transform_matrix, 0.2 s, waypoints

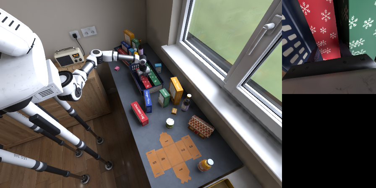R 815 143 31, 1 -1 -100, 99 -16 1, 58. Base. Camera 394 -641 921, 27 56 -78, 87 -50 -6
matrix: 0.161 0.987 0.007 0.815 0.987 -0.161 -0.010 0.143 -0.008 0.009 -1.000 0.031; gripper: 0.058
base: 0.000 0.000 0.000

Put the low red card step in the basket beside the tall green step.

matrix: 0.154 0.988 0.006 0.816 0.988 -0.154 -0.005 0.143 -0.004 0.007 -1.000 0.027; gripper: 0.069
